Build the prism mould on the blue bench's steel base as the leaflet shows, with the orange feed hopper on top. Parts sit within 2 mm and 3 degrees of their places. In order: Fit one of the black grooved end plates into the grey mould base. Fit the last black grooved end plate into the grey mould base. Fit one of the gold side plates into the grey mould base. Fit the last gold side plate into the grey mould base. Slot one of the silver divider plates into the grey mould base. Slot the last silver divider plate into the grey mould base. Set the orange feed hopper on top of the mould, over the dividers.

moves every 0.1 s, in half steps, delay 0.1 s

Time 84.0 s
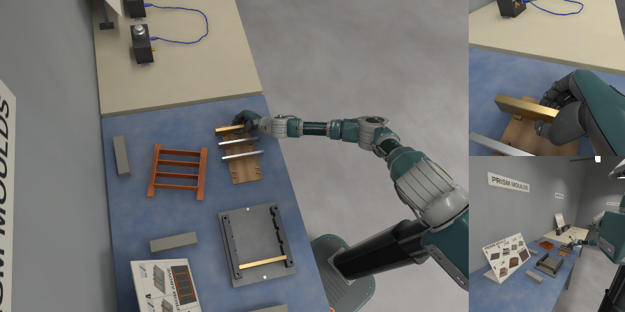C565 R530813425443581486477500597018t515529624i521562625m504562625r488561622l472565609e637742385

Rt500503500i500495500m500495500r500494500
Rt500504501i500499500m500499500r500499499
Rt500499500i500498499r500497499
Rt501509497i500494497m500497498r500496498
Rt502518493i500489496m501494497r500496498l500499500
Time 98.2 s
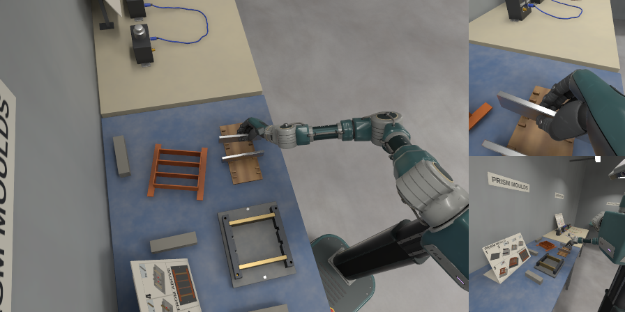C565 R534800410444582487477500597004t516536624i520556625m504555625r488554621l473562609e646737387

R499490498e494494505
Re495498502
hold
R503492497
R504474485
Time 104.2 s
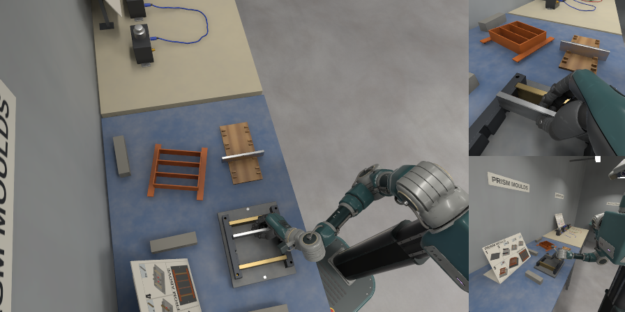C565 R547802318446583490471493595004t515536624i522556625m504555625r488555622l473558609e643765352

R504500498
R504514498
R502530499
R502536499
R502534499t499516494i499492497m500493496e497500499
R502520499t500505498i500497499m500497499e496498502
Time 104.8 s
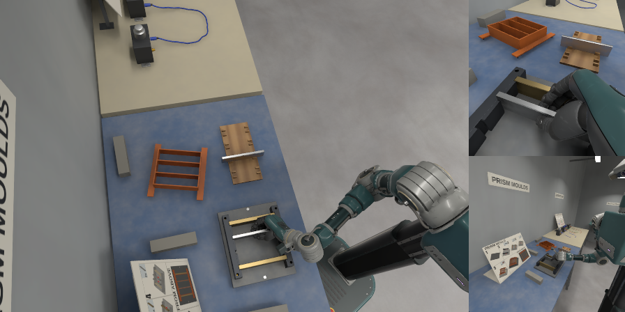C565 R547808317446583490471493595004t515536624i522556625m504555625r488555622l473558609e644766351

Rt500499500i500501500m500501500r500501500l500501500e497498503
Rt500499500i500501500r500502500l500502500
Rt500499500i500502500m500502500r500503500l500503500
Rt500498500i500502500m500503500r500503500l500503500
Rt500495500i500506500m500507500r500508500l500507500
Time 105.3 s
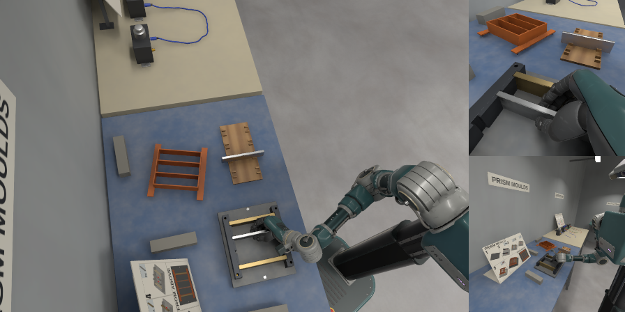C565 R547811317446583490471493595009t516534624i521558625m504556625r488556622l473560609e643765351

Rt500494500i500506500m500508500r500509500l500507500
Rt500496500
Rr500510500
Rm500502500r500510500
Rm500502500r500511500
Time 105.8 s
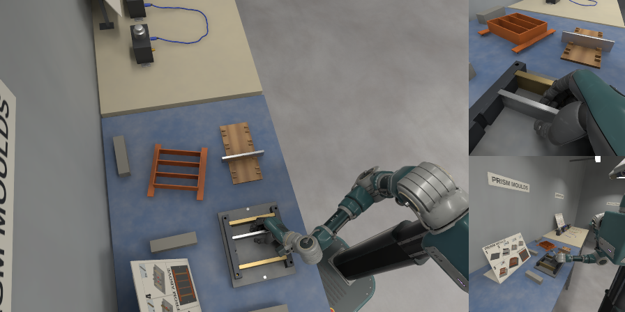C565 R547811316446583490471493596021t515528624i522565625m504564625r488562621l473567609e643766351

Rm500501500r499509501
hold
Rm500499500
hold
R501484508
R503460507r498506501
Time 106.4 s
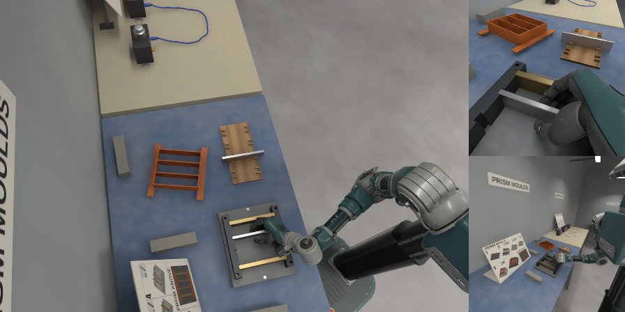C565 R547810316446584491472492596022t515528624i522565625m504565625r488567621l473568609e643766351

R501432513
R500414520i499501500m500501500r499503501l499501500e494490527
R496426541498500501500t500499500i499503500m500502500r501499500l499502500e496482541
R493454571498502501500r501496500e507472554
R489480593497502499500e516464561
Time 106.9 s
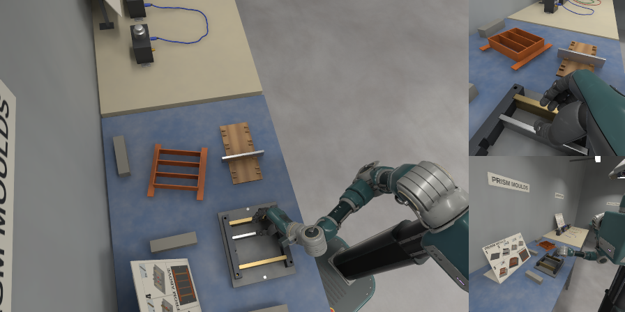C565 R546794322446583490472493596023t515528624i521566625m504566625r487572622l472569609e643764356

R488492600496502500500e519460562
R489498602e520458559
R490498599498502501500e520458555
R488498600498502501500e516458550
R488498600498504501500e513458544
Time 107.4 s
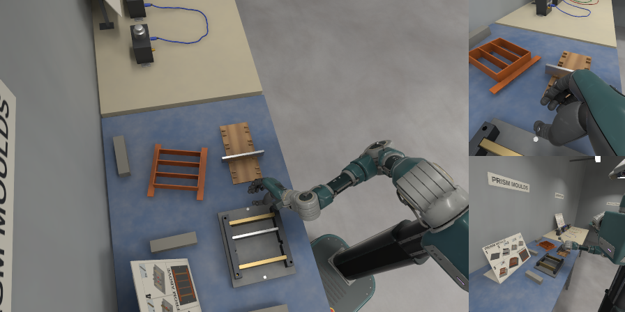C565 R543792348446583488473496596025t515527624i521568625m504567625r487568622l472569609e648753371

R488500600498504501500e512458541
R488500600498502501500e510458537
R488498600496502502500e505460535
R488498600e501462532
R489508593498502501500e496470526
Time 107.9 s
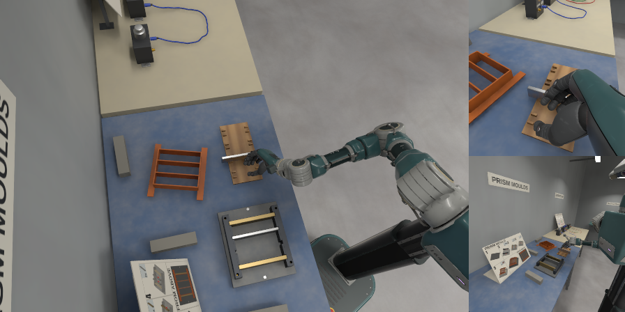C565 R540792376445583487475499597025t515527624i521568625m504567625r487568622l472569609e651742382

R489522584498504501500e491480519
R492534561e488496508
R496540530
R499532507
R501516497
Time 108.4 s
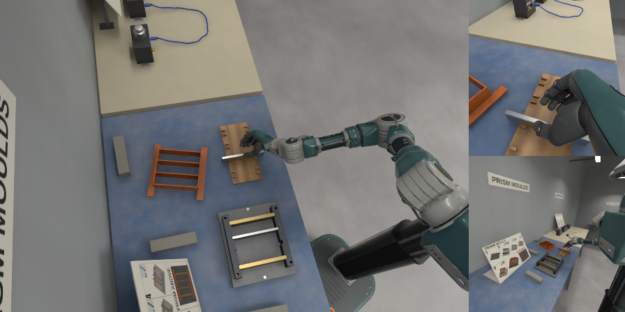C565 R537799395444582487477500597025t515527624i521568625m504567625r487568622l472569609e650738386

hold
hold
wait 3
R498498496
hold
hold
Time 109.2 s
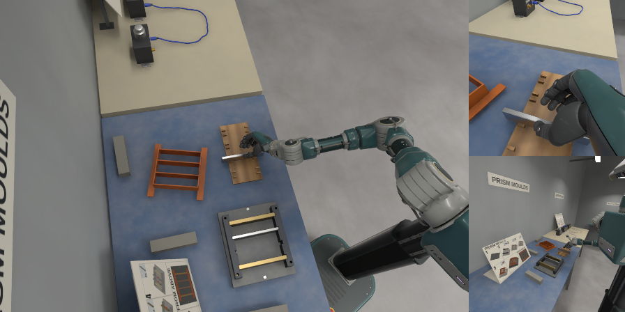C565 R537801395444582487477500597025t515527624i521568625m504567625r487568622l472569609e649740385

R501502497
R499516498
R499532498501502497500
R498540496
R500538496
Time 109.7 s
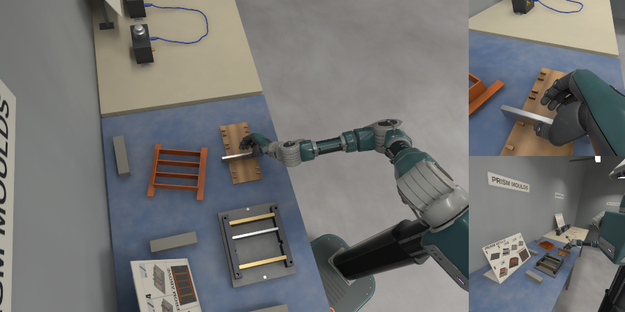C565 R537805395445583488478500597025t515527624i521568625m504567625r487568622l472569609e648742383

R501536497e491512491
R502530499
R501518497
R501506497
hold
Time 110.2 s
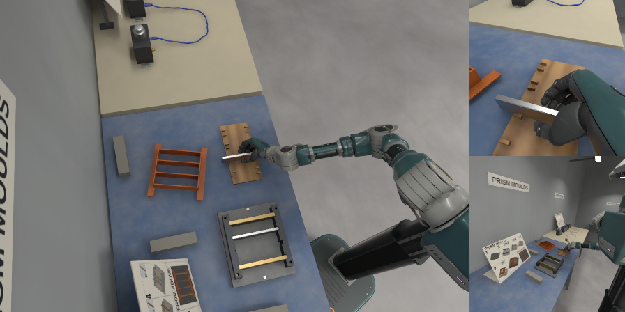C565 R537813395445583488478500597025t515527624i521568625m504567625r487568622l472569609e647745380

Rt500502500i500497500m500497500r500496500l500497500
Rt500505500i500495500m500495500r500494500l500495500
Rm500495500r500494500l500495500
Rt500504500i500495500m500495500r500494500l500495500
Rt499504500i500495500m500495500r500494500l500495500
Rt499504500i500495500m500495500r500494500l501500500
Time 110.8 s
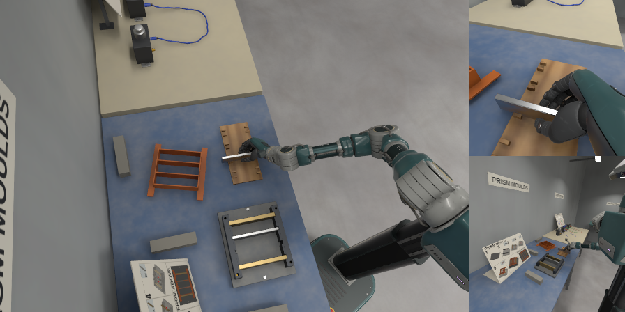C565 R537813395445583488478500598015t516532624i521562625m504561625r487561622l472564609e647745380

Rt500504500i500495500m500495500r500494500
Rt500504500i500495500m500495500
Rt500499500i500494500m500500499r500499499
Rt501506498i500497499m500498499r501497499
Rt502515495i500494497m500496498r501496498
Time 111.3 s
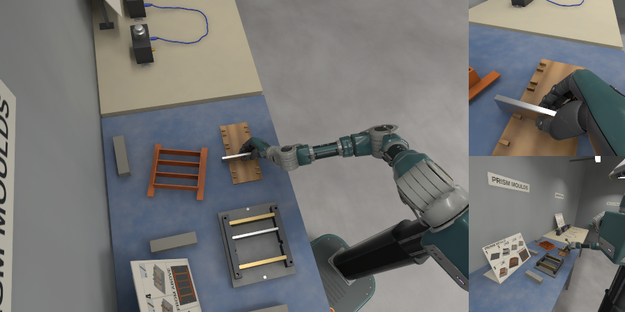C565 R537813395445583488478500597007t515534625i521556626m504557626r487556623l473564609e647745380

Rt502523491i500490495m500494497l500499500
R501496497t502523491i499489495m500494497r500495498
R501484497i499488495m501493497
R501468497
R498448496r501495498l500499500
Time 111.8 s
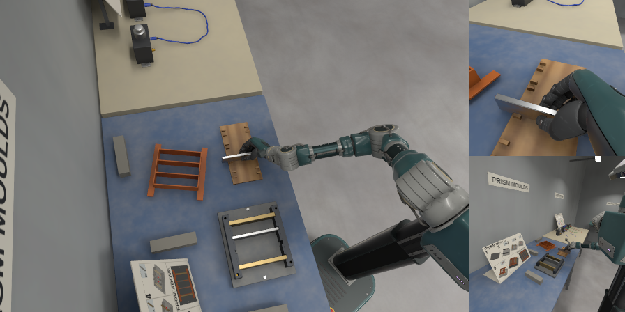C565 R537812395446583488478500597005t515536624i521556625m504556625r487556622l473564609e647745380

R500438496e501470526
R501444497
R501458497
R501476497
hold
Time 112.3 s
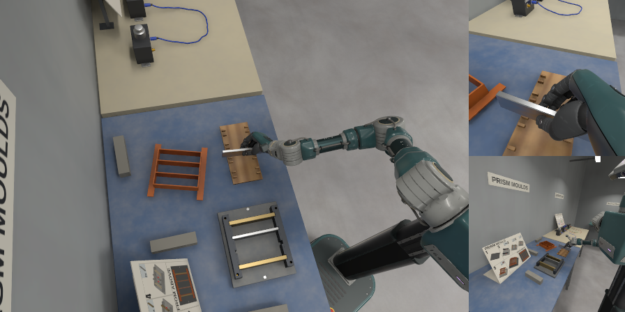C565 R537800394445583488478500598004t515536624i521556625m504555625r487554622l473563609e649740385

hold
hold
R503474483
R506454464500498500500
R511460432e503502497
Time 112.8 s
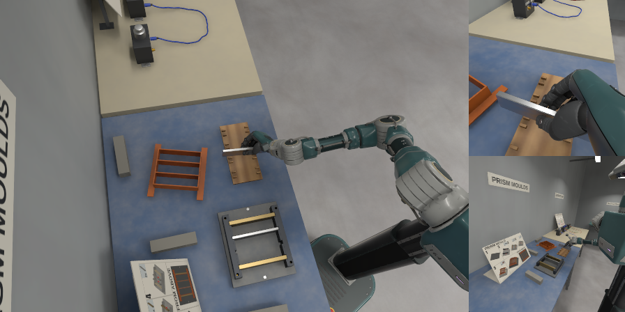C565 R537796393445583488478500598004t516536624i521556625m504555625r487554622l473563609e649739385

R517480405503498501500e501520482
R518492389503498501500e498534472
R517496387503496501500e494538468
R516498390e491540465
R518498389502498499500e486540460
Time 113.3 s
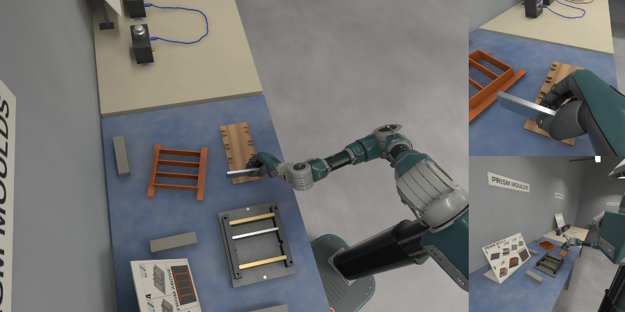C565 R541792367445583488476498597004t516536624i521556625m504555625r487554622l473563609e651745380

R518498389502498499500e485542456
R518498389503496501500e483542453
R518498389503496501500e482542451
R518496389e480542445
R519498391502496499500e479540439
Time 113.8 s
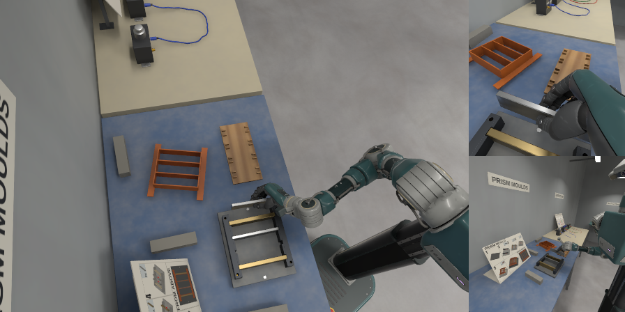C565 R545792338445583489474495596004t516536624i521556625m504555625r487554622l473563609e647756368

R519498391e480538437
R519500391503498501500e479536433
R517504396501498502500e479532435
R514518424500498500500e477518462
R510526454500498500500e473506493
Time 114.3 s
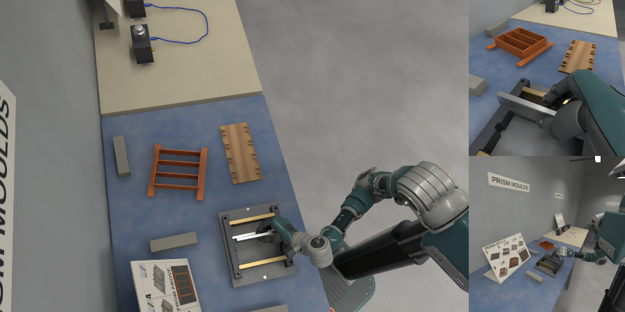C565 R549793310445583489472494596004t516536624i521556625m504555625r487554622l473563609e642766350

R505518482e481498506
Rt501522491i499487494r500498499l500499500
hold
hold
hold
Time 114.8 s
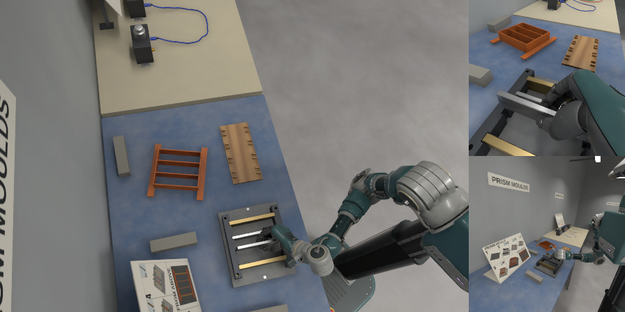C565 R550797306445583489471493596004t515536624i521556625m504555625r487554622l473562609e638767349

hold
R505498502
hold
hold
hold
R500506496501498502500
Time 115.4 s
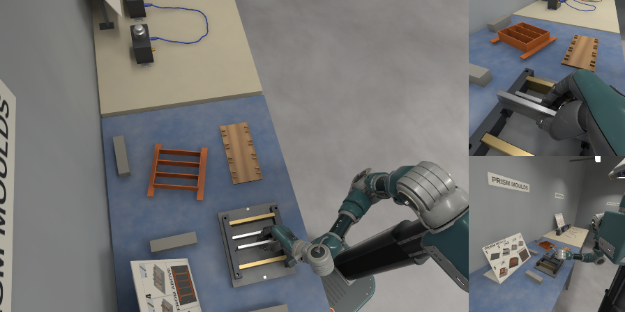C565 R550797306445583489471494595004t515536624i520556625m504555625r487554622l473562609e639767349

R499514492
R499516494501498502500
R503512497
R507506501
R510500502
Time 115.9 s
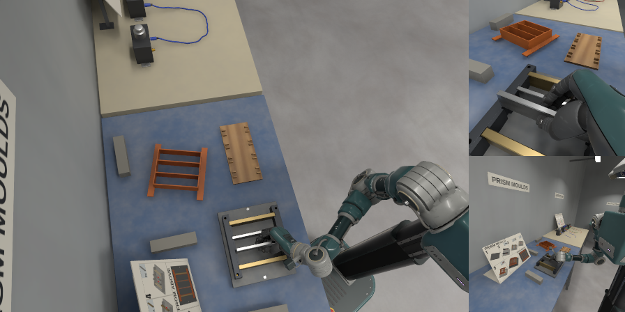C565 R550801305444582489470493595004t515536624i520556625m504555625r487554622l473562609e639767349

R507498501499500498500
R506500499500500496500
R504502500
R504502500501500497500
R504504500502500495500t500522491l500499500
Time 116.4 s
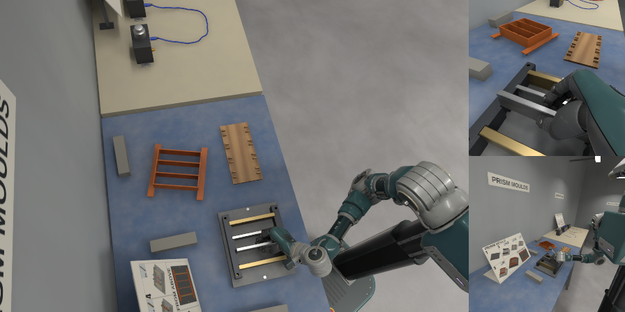C565 R550802305446583489470493595004t516536624i520556625m504555625r487554622l473562609e639767349

R502504499
R502502499501500497500
hold
R504496500
hold
R504500500
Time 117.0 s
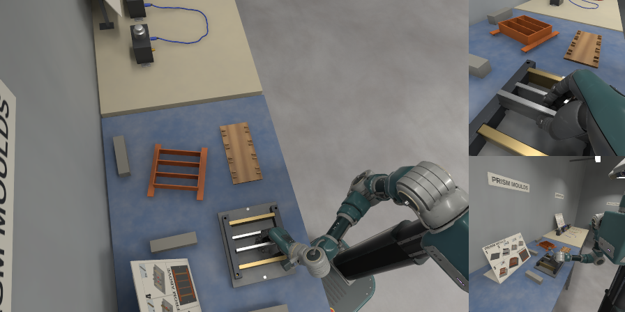C565 R550803305448585489469493595004t516536624i520557625m504555625r487554621l473561609e638767348

R504512500
R504528500e497500503
R504534500
R503534501t499517494i500489496m500495498r501499500l500499500
R503520501t500506498i500497499m500498499r500499500
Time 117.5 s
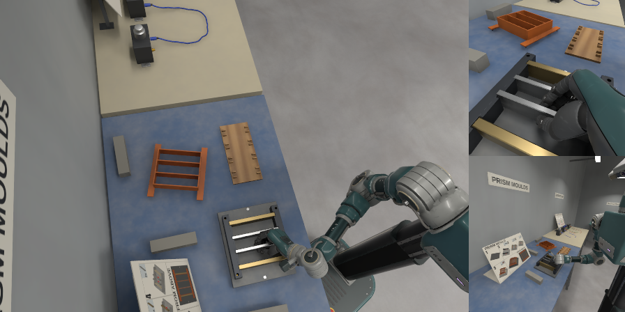C565 R550809305448585489469493595004t515536624i521556625m504555625r487554621l473561609e638767348

Rt500499500i500501500m500501500r500501500l500501500
Rt500499500i499502500m500502500l500502500
Rt499499500i500502500m500502500r500502500l500503500
Rt500498500i500502500m500503500r500503500l500504500
Rt500495500i500505500m500507500r500505500l500506500
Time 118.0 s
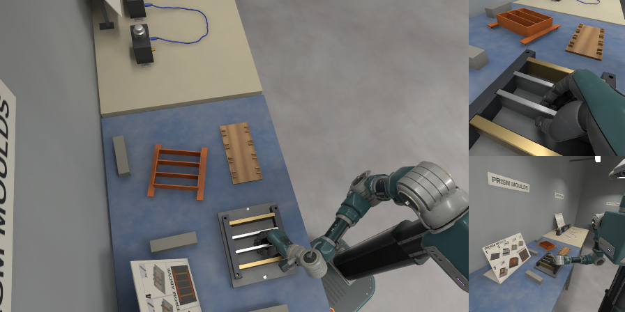C565 R550811305448585489469493595009t516534624i520559625m504557625r487555622l472562609e638768347

R503500501t499494500i500506500m500510500r500512500
Rt499496500m500510500r500512500
Rm500509501r500513500
Rm499507501r500511500
Rr500510501
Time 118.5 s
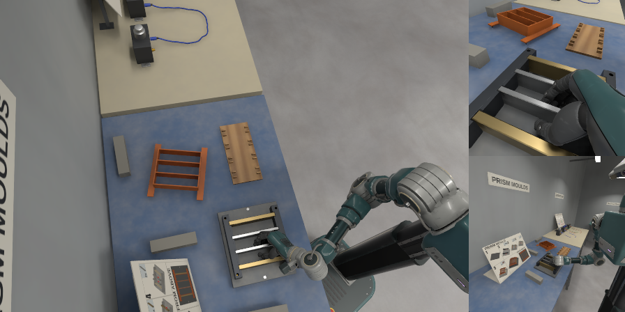C565 R550811304448585489470493595022t515528624i521565625m505566625r488563620l472568609e638768347

Rr500510501
hold
Rm500503501
R500498511m500502501
R500474511r499506501
R499446513
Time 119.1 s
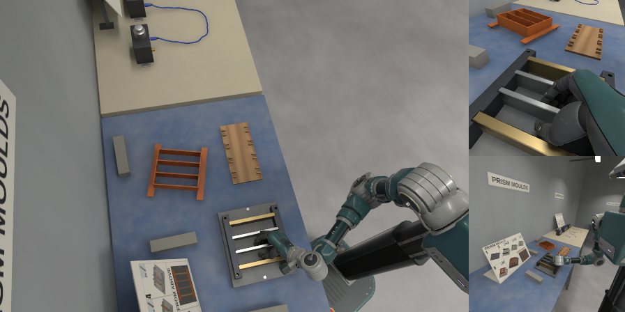C565 R550810304448585490470493595023t515528624i521565625m504568625r488567621l472568609e638768346

R490422517m500499500r498505501e487494519
R479414522498502501500t500497500i500504500m500501500r499506501l500504500e475494518
R456436539498506501500t500491500i500509500m500506500r500504500l500509500e466494517
R437468559498508501500t500486500i500514500m500512500r501508500l500514500e465492520
R426488570499510503500t500483500i500516500m500515500r501511500l500516500e462490523
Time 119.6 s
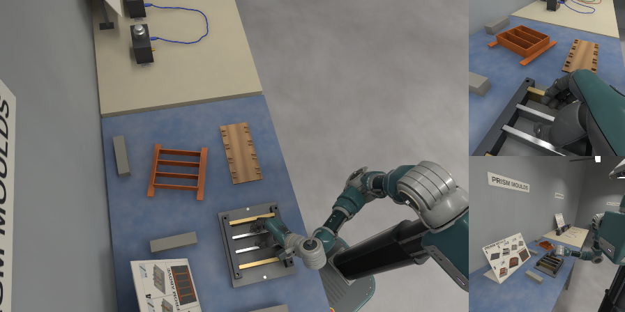C565 R543793313448585490473494596035t515522624i521572625m504572626r487576622l472574609e634767350

R425496573497510503500t500484500i500515500m500515500r500513500l500514499e461490522
R425498573497510503500e463490519
R427496572497510503500e461490515
R427496572497510503500l500501500e457488513
R425498573499510503500e455488512
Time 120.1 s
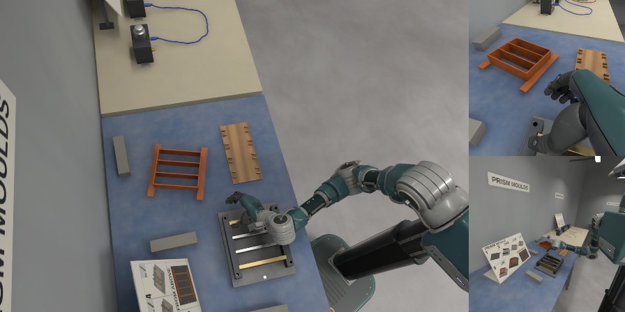C565 R523792332445583493482496598070t515504624i521589625m504589626r487590622l472591609e624764355

R425498573499510503500e452486511
R427496572497512503500e449486508
R427496572497512503500e448484506
R427498572499510503500e445482505
R427496572499510503500e442478502
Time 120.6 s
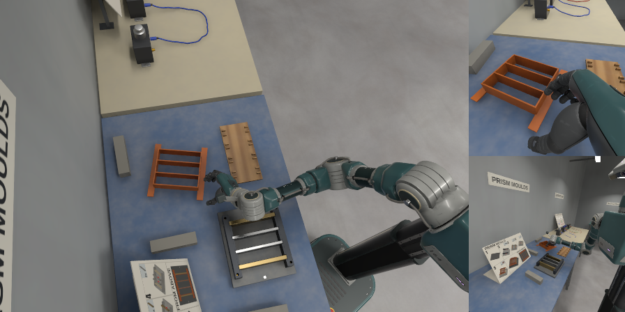C565 R502792352443582497491498600070t515504624i521589625m504590626r487590622l472591608e611761357

R428496574499512503500e438476499
R428496574500510504500e437472496
R427498572498510505500e433468493
R432506568497510503500e431466487
R440518562499510503500e433468482
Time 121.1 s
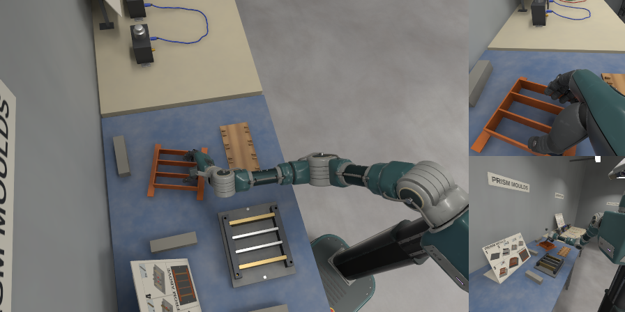C565 R481793371440580500500500600070t515504624i521589625m504590626r487590622l472591608e595754357

R463532541
R484538518
R500526504
hold
R504498498500502500500
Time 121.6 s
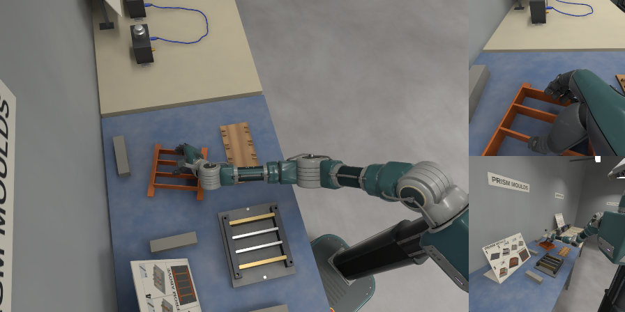C565 R474800379440580502504500600070t515504624i521589625m504590626r487590622l472591608e585749353

hold
R504500498
hold
hold
hold
R504496498
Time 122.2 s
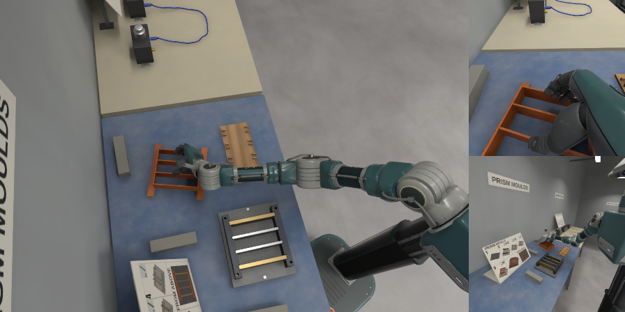C565 R474800379440580503505500600070t515504624i521589625m504590626r487590622l472591608e584749353

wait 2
R504498500
hold
R505506496
R507520490502498499500
R508532488
R506536493
R504534498
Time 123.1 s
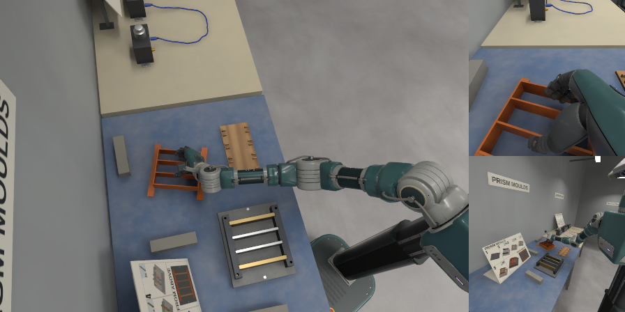C565 R474804377441580503504499600070t515504624i521589625m504590626r487590622l472591608e585750351

R504532498
R504522500
R504508500
R504502498
hold
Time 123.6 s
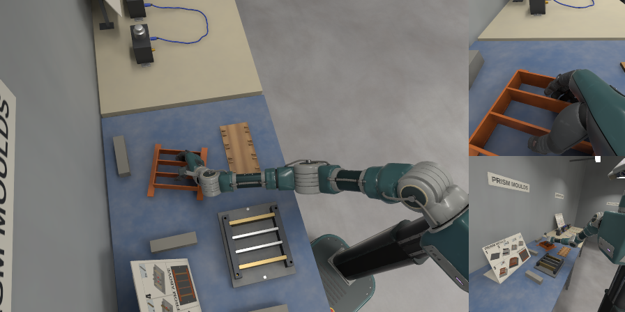C565 R475811378440580503503499600070t515504624i521589625m504590626r487590622l472592608e583750348

Rt500505500i500495500m500495500r500496500
R504498498
Rt500505500i500495500m500495500r500496500
Rt500504500i500495500m500495500r500495500
Rt500504500i500495500m500495500r500495500
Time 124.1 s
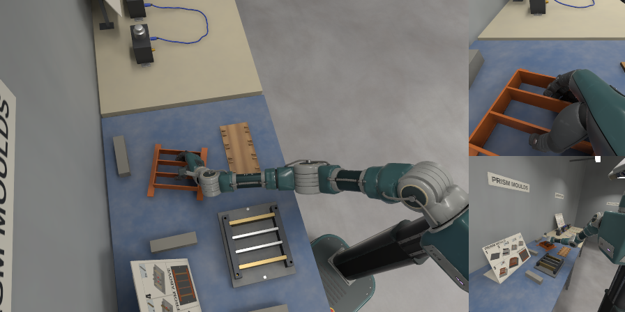C565 R475812377441580503503499600061t515508624i521584625m504585626r487586622l473592608e583750348

Rt500504500i500495500m500494500r500495500
Rt500504500i500495500m500494500r500495500
Rt500499500i500495500m500494500r500495500
Rt500505500i500498500m500499499r500493500
Rt501516498i500494499m500497498
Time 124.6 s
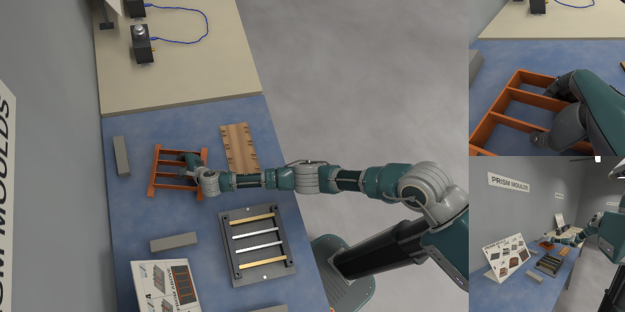C565 R475812377441580503503499600051t515511625i521578626m504578626r487578622l473592608e583750348

Rt502526496i500490498m500495498r500497499l500499500
Rt502527495i500488498m500494499r500496499
R504490500t502527495i500486498m500492499l500497501
R504476500l500496501
R502456499l500497501
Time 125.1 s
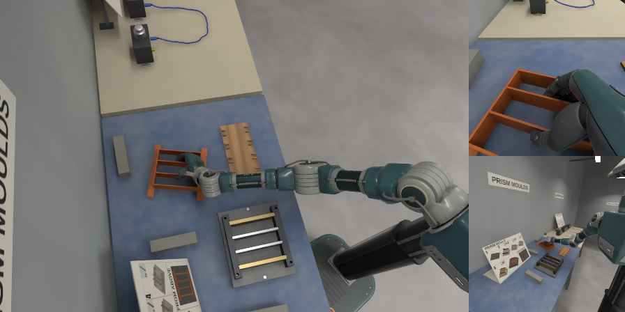C565 R475812377441580503503499600049t515514624i521577625m504578625r487577622l472590609e583751348

R502438499
R504436500
R504446500
R504462498
hold
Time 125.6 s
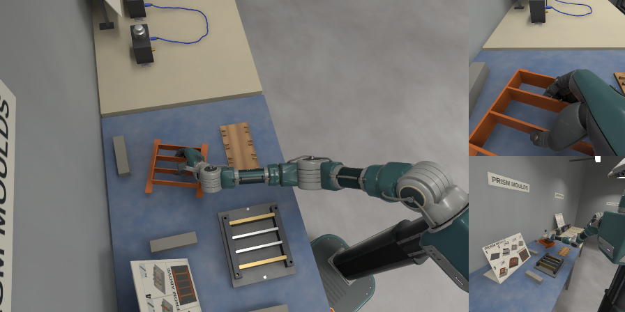C565 R475800377440580503504499600048t515513624i521577625m504577626r487577622l472588610e586751352

hold
hold
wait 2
R502492499
hold
hold
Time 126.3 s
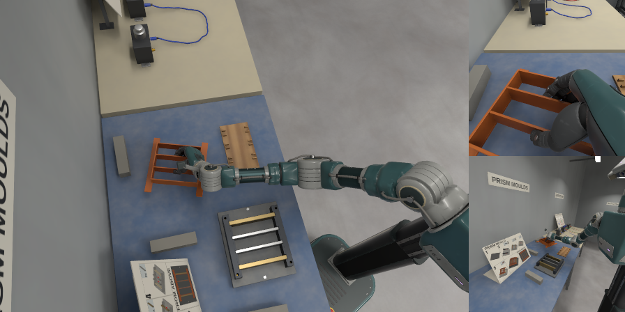C565 R474798377440580503504499600048t515513625i521577625m504577626r487577622l472587610e586751352

hold
hold
R513470494e504494514
R525446482500498500500e517500523
R548448461500494500500e539514524
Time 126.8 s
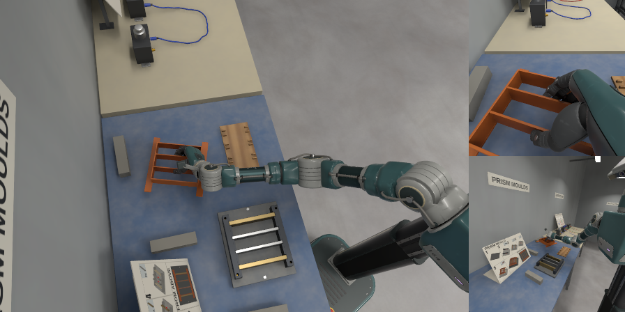C565 R475794376440580503504499600048t515513625i521577626m504577626r487577622l472587610e586750353

R571470439500492500500e558528518
R584486429500492500500t501527494r501495499e567532512
R585492427500490500500e564528506
R585498427500490500500e565526504
R584498427500490500500e562522501
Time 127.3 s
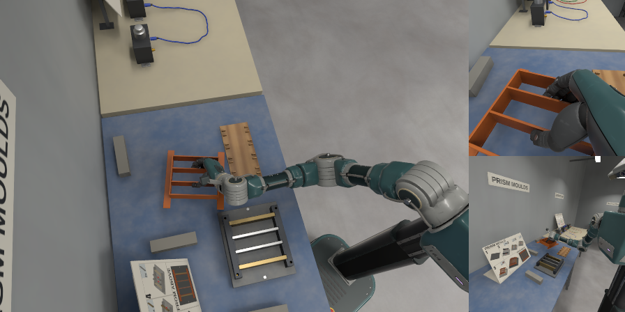C565 R494789360440580499496499600048t515514624i521577626m504577626r487577622l472587610e602757358

R585500427500490500500e561520499
R585498427500490500500e558518498
R586498428500490500500e557516494
R586498428500490500500e556514492
R585500427499490498500e553512491
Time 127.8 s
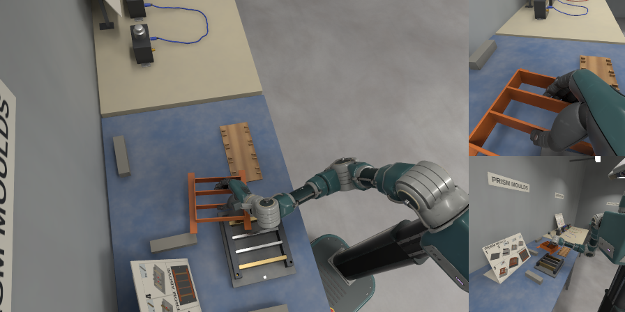C565 R516789341441580494488499599048t515514624i521577626m504577626r487577622l472587610e618762357

R585500427499492498500e551510490
R585498427500492500500e550508489
R585500427500490500500e552506488
R585500427498490501500e549506487
R581504431498490501500e544504487
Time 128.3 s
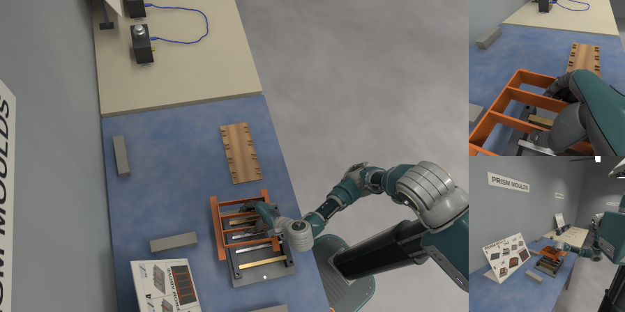C565 R538789321442581489479499598048t515514624i521577626m504577626r487577622l472587610e632765354

R562514448e534502489
R538522468500496500500
R518518486
hold
hold
